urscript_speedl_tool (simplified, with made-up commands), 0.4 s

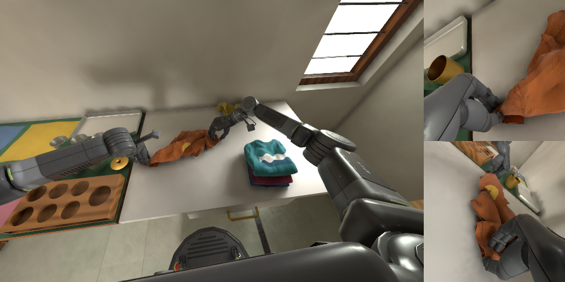R 27 533 462, -20 98 -2, -97 -20 -10, 17, tips 15 28 125, 21 60 125, 4 60 125, -12 57 122, -27 59 109. L -281 535 332, 11 98 -16, 44 -19 -88, 3, tips 15 -37 125, 21 -54 127, 4 -55 126, -13 -53 122, -28 -56 110. Base. Head -8 48. Camera 1382, 0 77 64, 100 -1 0

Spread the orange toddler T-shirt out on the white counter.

right: speedl(in_tool([0.000, 0.002, 0.000, -0.02, 0.00, 0.00]), a=5)
right: rq_move(247)
right: set_thumb([0.000, 0.014, 0.000])
right: set_index([0.000, -0.012, 0.000])
right: set_middle([0.000, -0.014, 0.000])
right: set_ring([0.000, -0.015, 0.000])
right: set_little([0.000, -0.015, 0.000])
left: speedl(in_tool([0.001, 0.001, 0.001, -0.02, 0.00, 0.00]), a=5)
left: rq_move(255)
left: set_thumb([0.003, -0.041, -0.018])
left: set_index([-0.003, 0.026, -0.012])
left: set_middle([0.001, 0.012, -0.007])
left: set_ring([0.001, 0.008, 0.000])
left: set_little([0.000, 0.011, 0.000])
set_base([0.000, 0.000, 0.000])
set_head([0.00, 0.00])
